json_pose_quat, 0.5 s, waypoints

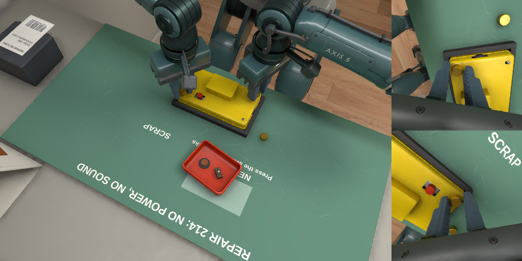R 406 -78 60, 0 0 -100, 80 -60 0, 21. L 333 71 60, 0 0 -100, 93 -37 0, 21. Base. Camera 756 134 617, -43 -22 -88, -46 89 0
{"right": {"position": [0.406, -0.078, 0.060], "rotation": [0.001, 0.894, 0.448, 0.000], "gripper": 0.021}, "left": {"position": [0.333, 0.071, 0.060], "rotation": [0.001, -0.828, -0.561, -0.001], "gripper": 0.021}, "base": [0.000, 0.000, 0.000]}

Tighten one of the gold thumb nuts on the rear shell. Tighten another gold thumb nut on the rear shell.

{"right": {"rotation": [0.000, 0.875, 0.485, 0.000], "gripper": 0.000}, "left": {"rotation": [-0.002, -0.805, -0.594, -0.004], "gripper": 0.000}}
